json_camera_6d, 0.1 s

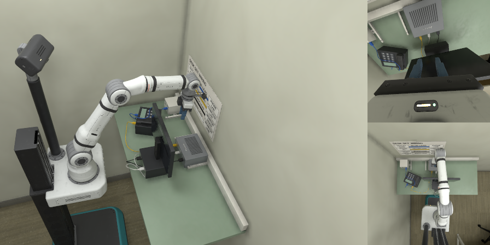R -9 -42 1622, -22 72 66, 18 69 -70, 34. Base. Camera 1458, 10 -71 -70
{"arm": {"position": [-0.009, -0.042, 1.622], "rotation": [0.959, 0.037, 0.282, 0.179, 0.691, -0.700], "gripper": 0.034}, "base": [0.000, 0.000, 0.000]}

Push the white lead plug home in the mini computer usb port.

{"arm": {"position": [-0.001, -0.009, 1.649], "rotation": [0.910, -0.002, 0.415, 0.306, 0.679, -0.668], "gripper": 0.034}, "base": [0.000, 0.000, 0.000]}
